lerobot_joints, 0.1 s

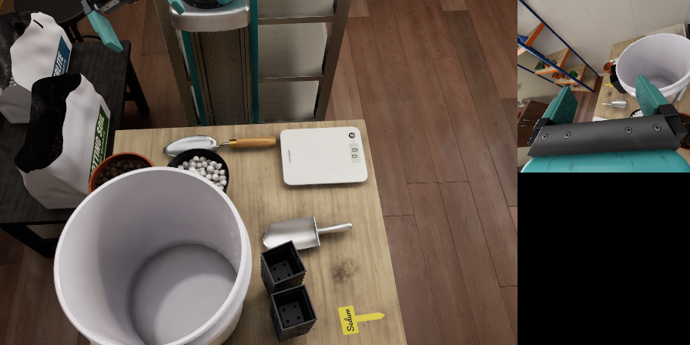R joints 62 -3 144 -74 11 148, 551 -169 601, 85 42 -32, 32 -89 -33, 94. Torso joints 857. Camera 1023 -28 1048, -46 2 -89, 5 100 -1
{"j1.pos": 62.0, "j2.pos": -2.7, "j3.pos": 144.3, "j4.pos": -74.3, "j5.pos": 10.6, "j6.pos": 147.9, "grip.pos": 100, "t1.pos": 857.1}

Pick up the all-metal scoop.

{"j1.pos": 62.0, "j2.pos": -2.7, "j3.pos": 144.3, "j4.pos": -74.3, "j5.pos": 10.6, "j6.pos": 147.9, "grip.pos": 57, "t1.pos": 857.1}
